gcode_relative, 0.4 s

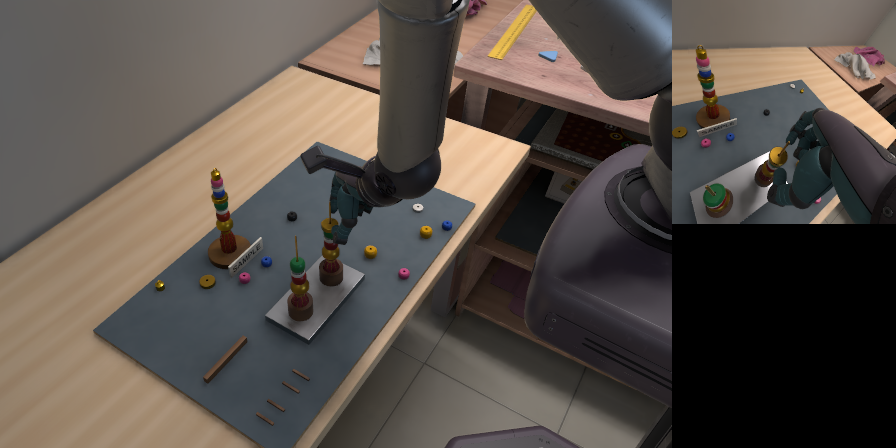R 463 54 900, 23 21 -95, 67 -74 0, 21, tips 16 22 107, 17 72 108, 6 44 74, -10 41 65, -22 40 58. Base. Camera 60 566 1512, 45 -58 -68, -79 -61 -1

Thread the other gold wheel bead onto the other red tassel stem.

G91 G1 X19.8 Y17.4 Z43.6 A-4.5 B4.3 C15.0 S21.3
M100 (ring) -0.1 0.0 1.0
M100 (little) 0.9 -0.2 1.1
